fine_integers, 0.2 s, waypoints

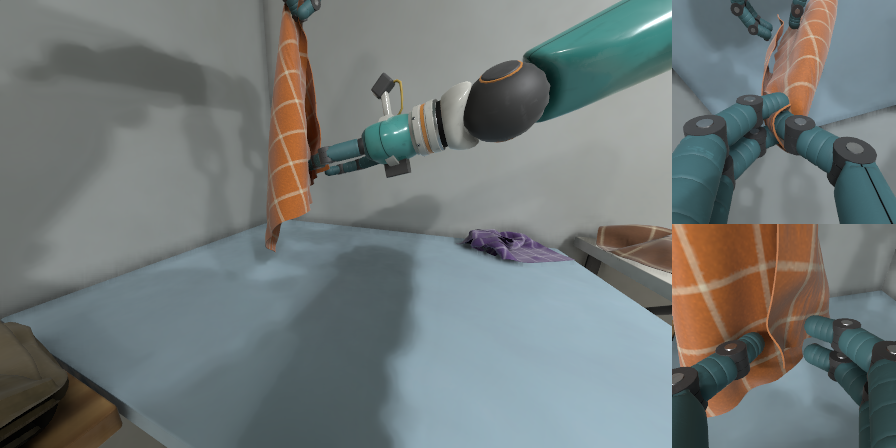R 573 -21 189, 59 77 -25, 79 -61 0, 28, tips 0 -23 146, 12 23 146, -12 22 147. L 578 15 398, 18 4 -98, -57 82 -7, 0, tips 0 -3 143, 12 -5 147, -12 -3 146. Base. Head -5 15. Camera 195 -8 189, 96 -8 -26, -9 -100 0
57254,-2133,18851,-19104,-9432,-14791,2820,0,-2298,14556,1151,2260,14646,-1152,2204,14652,57837,1494,39844,-8910,28190,-295,0,0,-302,14294,1152,-482,14682,-1152,-252,14641,0,0,0,-877,2631

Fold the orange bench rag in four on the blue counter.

57259,-2125,18842,-19106,-9430,-14788,2052,0,-1848,14556,1151,1810,14646,-1152,1754,14652,57835,1507,39858,-8948,28182,-295,0,0,-2612,12610,1151,1935,13292,-1152,1837,13345,0,4,3,-880,2632
